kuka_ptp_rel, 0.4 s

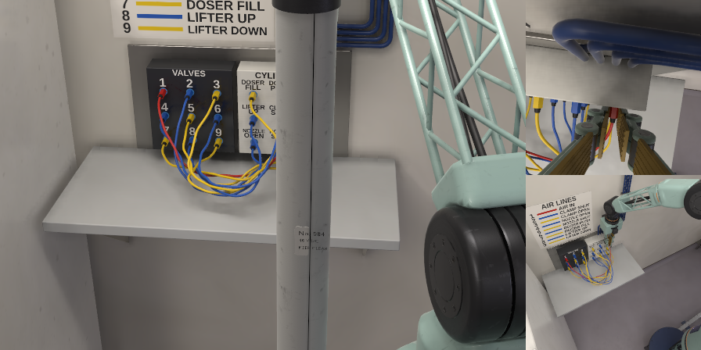R joints -16 46 82 -1 48 18, 913 255 192, 7 0 -100, -1 -100 0, 13. Torso joints 244. Camera -681 175 856, 87 10 -48, 10 -99 -1

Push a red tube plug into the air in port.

PTP_REL {A1 -0.03, A2 -0.24, A3 0.49, A4 0.07, A5 -0.23, A6 0.05}
GRIP(28.1)
